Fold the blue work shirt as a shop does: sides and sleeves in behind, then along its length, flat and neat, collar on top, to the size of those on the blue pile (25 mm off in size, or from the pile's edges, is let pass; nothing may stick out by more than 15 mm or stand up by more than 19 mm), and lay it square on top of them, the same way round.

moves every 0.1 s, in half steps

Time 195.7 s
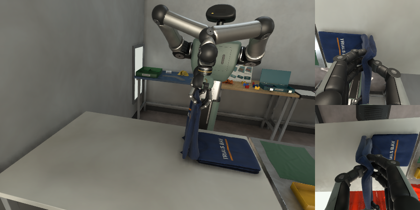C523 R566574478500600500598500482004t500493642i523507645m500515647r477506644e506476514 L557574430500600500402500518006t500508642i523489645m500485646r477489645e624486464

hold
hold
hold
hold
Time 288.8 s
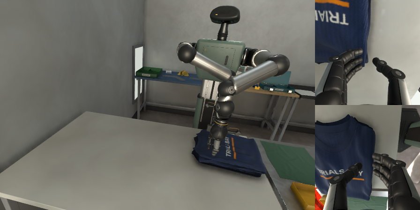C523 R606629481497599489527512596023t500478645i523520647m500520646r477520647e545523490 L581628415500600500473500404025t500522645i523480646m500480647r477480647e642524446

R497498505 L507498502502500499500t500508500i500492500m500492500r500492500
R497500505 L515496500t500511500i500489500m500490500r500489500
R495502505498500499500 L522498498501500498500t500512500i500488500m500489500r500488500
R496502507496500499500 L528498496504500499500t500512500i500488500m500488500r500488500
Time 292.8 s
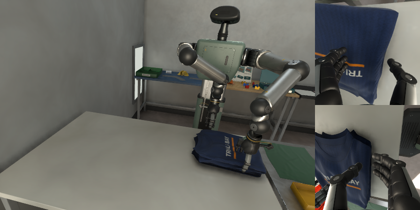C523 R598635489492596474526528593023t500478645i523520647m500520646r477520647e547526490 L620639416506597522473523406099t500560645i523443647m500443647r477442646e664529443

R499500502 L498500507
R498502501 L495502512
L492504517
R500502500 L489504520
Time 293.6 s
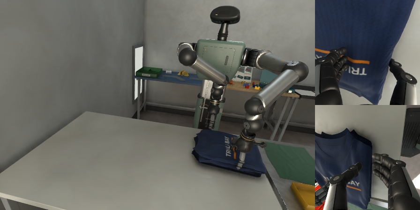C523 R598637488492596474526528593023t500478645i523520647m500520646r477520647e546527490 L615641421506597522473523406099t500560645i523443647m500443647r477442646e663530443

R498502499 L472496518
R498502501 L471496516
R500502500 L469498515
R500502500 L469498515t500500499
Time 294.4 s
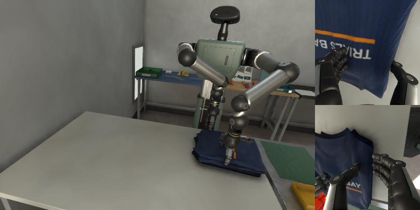C523 R597638487492596473526528593023t500478645i523520647m500520646r477520647e546528490 L603641426506597522473523406100t500560645i523443647m500443647r477442646e654531444

R500502500 L466498513
R499502498 L466498513
R499502498 L468500513
R498502499 L468500513
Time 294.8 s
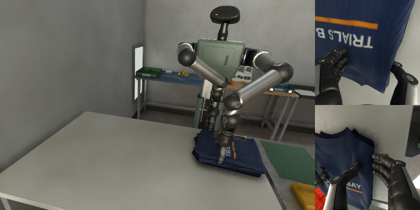C523 R597639486493596473526528592023t500478645i523520647m500520646r477520647e546528490 L595641429506597522473522406100t500560645i523443647m500443647r477442646e648532445

R498502499 L468498513
R499502498 L471498514
R499502498 L471500514
L471500514
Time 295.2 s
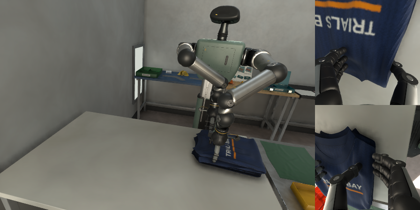C523 R597640485493596473526528593023t500478645i523520647m500520646r477520647e545528490 L588641431506598521474522406100t500560645i523443647m500443647r477442646e642533446

R498500501 L471500516
R498502499 L473498516
L473498516t500499501
R499500498 L475500515
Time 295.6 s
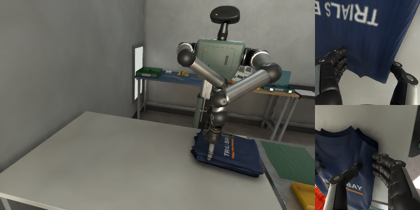C523 R597640484493596473526528592023t500478645i523520647m500520646r477520647e545529490 L582641434506598521474522406100t500560645i523443647m500443647r477442646e637534448

L475500515
R500500500 L473498516
R498500501i500499499 L473498514t500498500
R498500501 L472500512
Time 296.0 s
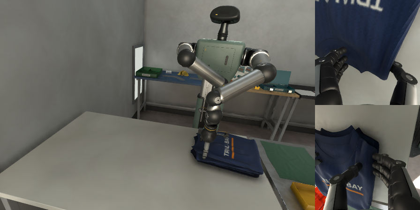C523 R597641484493596473526528593023t500478645i523520647m500520646r477520647e545529490 L577640436506598521474522406100t500560645i523443647m500443647r477442646e632535449

L474500511t500498500
L474498511
R500500500 L474498509
L475498509
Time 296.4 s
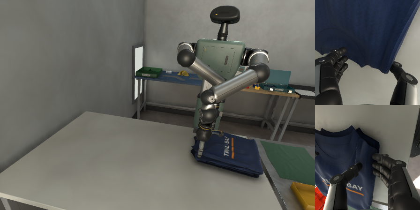C523 R597641483493596473526528592023t500478645i523520646m500520646r477520647e545529490 L571640438506598521473522406099t500559645i523443647m500443647r477442646e626536452

L477498508
L478496504t500501500
L480496501
L484496502
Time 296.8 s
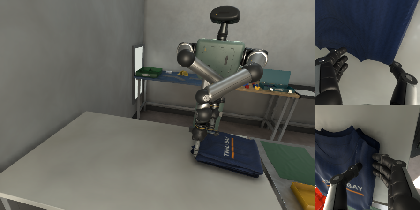C523 R597641483493596473526528592023t500478645i523520646m500520646r477520647e545529490 L565640439506597522473522406099t500559645i523443647m500443647r477442646e621536455

L486496502
R500500500 L490496501
L496496501
hold
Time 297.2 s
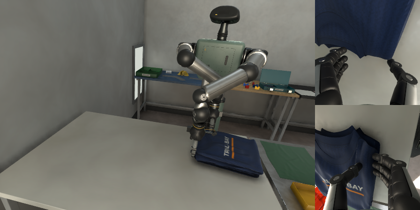C523 R597641483493596473526528592023t500478645i523520646m500520646r477520647e545529490 L563640438506597522473522406099t500559645i523443647m500443647r477442646e617537457

Ri500499501 L501498502
hold
hold
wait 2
L505498503
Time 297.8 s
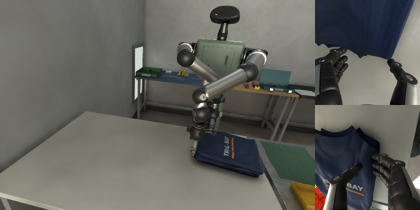C523 R597641483493596473526528593023t500478645i523520647m500520646r477520647e545529490 L563640438506597522473522406099t500559645i523443647m500443647r477442646e617537458

hold
Ri500500499
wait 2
R501500504 L501500502
R502498506 L498498501
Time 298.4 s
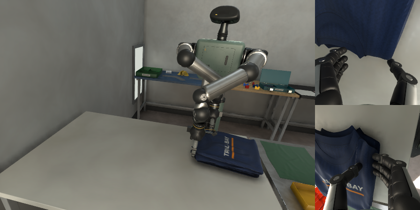C523 R597641483493596473526528592023t500478645i523520646m500520646r477520647e545529490 L563640438506597522473522406099t500559645i523443647m500443647r477442646e618537457

R500498508 L496498499
R500496508i500500501 L495496497
R501494510 L493494496
R503492512 L492490494
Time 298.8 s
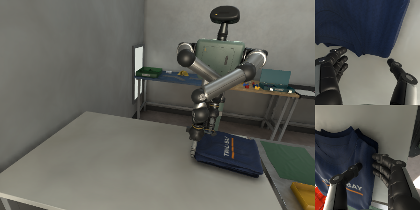C523 R597640485493596473526528592023t500478645i523520647m500520646r477520647e545529490 L562639437506597522473522406099t500559645i523443647m500443647r477442646e615537459

R503492512 L496486493
R503490512 L499482490496500501500
R503488510 L499476490
R502488506502500499500 L501472489496500501500
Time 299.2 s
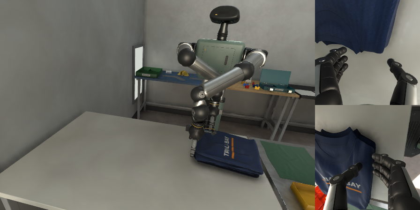C523 R597638487493596473526528593023t500478645i523520647m500520646r477520647e546528490 L560636434505598520473521406099t500559645i523443647m500443647r477442646e613535460

R501484504504500499500 L501470489494500502500
R503480503504500499500 L503470487494500500500
R504480505504500501500 L510474485492500500500
R505482503504500499500 L518478483490500503500
